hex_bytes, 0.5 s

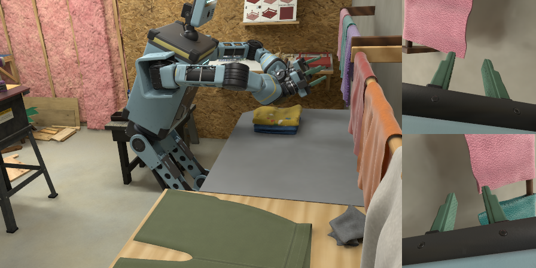R 493 418 1647, 91 -42 -1, -41 -90 13, 39. L 548 422 1847, 76 -42 -50, 42 90 -11, 41. Base. Camera 1512, -3 38 93, 100 7 0

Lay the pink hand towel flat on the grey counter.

7BE83991E59081E75AA507D67D195FA5F7E38A49FE800800800
